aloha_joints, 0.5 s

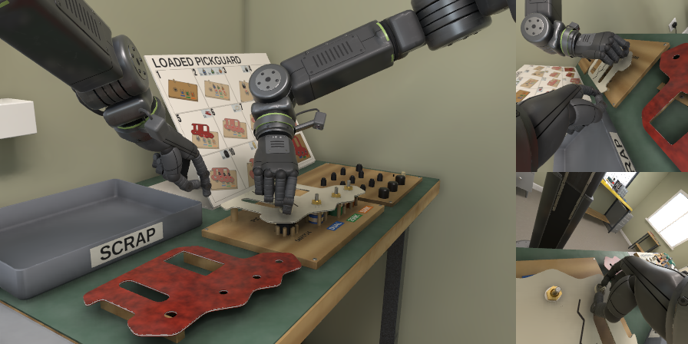R joints 68 5 -102 55 122 -72 -106, 433 43 30, -5 3 -100, -82 56 6, 6, tips 15 26 91, 15 52 90, 5 37 55, -8 34 50, -17 33 45. L joints 72 55 -103 96 98 -29 -48, 496 191 66, 13 4 -99, -27 96 0, 0, tips 28 -66 80, 24 -92 102, 5 -33 54, -8 -32 50, -19 -32 46. Torso joints 849. Base. Camera -68 461 273, 78 -57 -26, -59 -81 1
[1.251, 0.963, -1.797, 1.683, 1.709, -0.514, -0.833, 0.00, 0.028, -0.066, 0.080, 0.024, -0.092, 0.102, 0.005, -0.033, 0.054, -0.008, -0.032, 0.050, -0.019, -0.032, 0.046, 1.181, 0.089, -1.786, 0.966, 2.124, -1.265, -1.859, 0.07, 0.015, 0.026, 0.091, 0.015, 0.052, 0.090, 0.005, 0.037, 0.055, -0.008, 0.034, 0.050, -0.017, 0.033, 0.045, 0.849, 0.000, 0.000, 0.000]

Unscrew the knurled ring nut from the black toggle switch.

[1.251, 0.965, -1.797, 1.685, 1.708, -0.513, -0.833, 0.00, 0.027, -0.066, 0.080, 0.024, -0.092, 0.102, 0.005, -0.033, 0.054, -0.008, -0.032, 0.049, -0.018, -0.032, 0.046, 1.233, 0.343, -1.891, 1.422, 1.998, -0.627, -1.114, 0.13, 0.014, 0.023, 0.091, 0.015, 0.055, 0.091, 0.005, 0.037, 0.056, -0.008, 0.034, 0.050, -0.017, 0.033, 0.045, 0.850, 0.000, 0.000, 0.000]
